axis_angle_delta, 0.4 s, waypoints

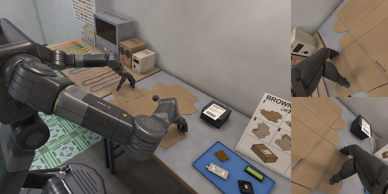R 502 -375 824, -16 2 -99, 98 -14 -17, 96, tips 15 -12 123, 21 106 124, 4 110 124, -13 107 122, -28 104 102. L 564 65 824, -16 3 -99, -98 14 16, 96, tips 15 12 123, 21 -106 124, 4 -109 125, -13 -107 122, -28 -104 102. Base. Camera -87 -734 1555, 57 54 -61, 72 -69 6

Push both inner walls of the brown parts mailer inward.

right position: -4.3 0.1 -0.3; rotation: 0.91 0.36 0.18 0.3; thumb: 0.0 0.0 0.0; index: 0.0 0.0 0.0; middle: 0.0 -0.6 0.1; ring: 0.0 0.0 0.0; little: 0.0 0.0 0.0
left position: -6.5 0.3 -0.3; rotation: 0.35 0.68 0.65 0.6; index: 0.0 0.1 0.0; middle: 0.0 0.4 0.1
base: 0.0 0.1 0.0
